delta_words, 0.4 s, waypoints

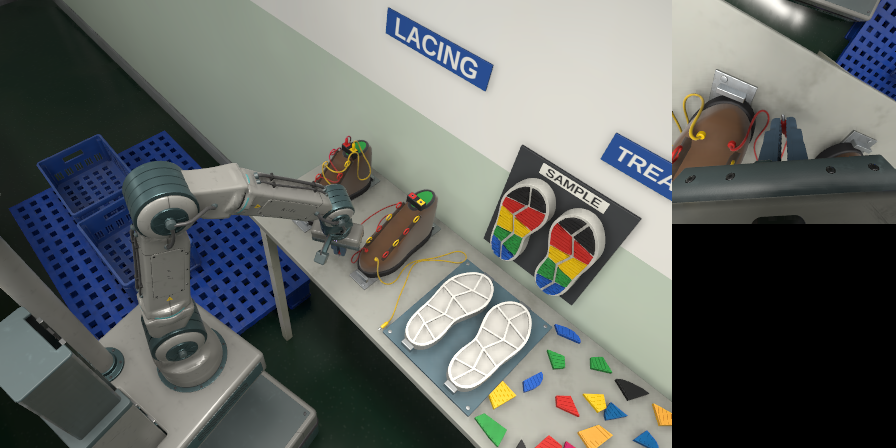R 7 976 669, 6 98 19, -96 1 29, 6. Camera 1034, 0 79 61, 100 0 0

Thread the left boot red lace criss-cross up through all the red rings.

R left 41 down 29 near 20 ccw 13 close 6
